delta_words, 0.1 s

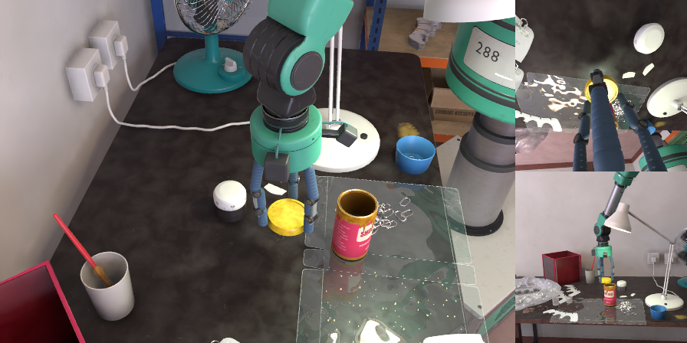R 52 637 583, 6 100 3, -72 2 69, 70. Camera 756, 0 68 73, 100 0 0

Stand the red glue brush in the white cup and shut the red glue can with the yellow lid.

R right 34 up 37 away 4 tipaway 1 cw 5 close 10
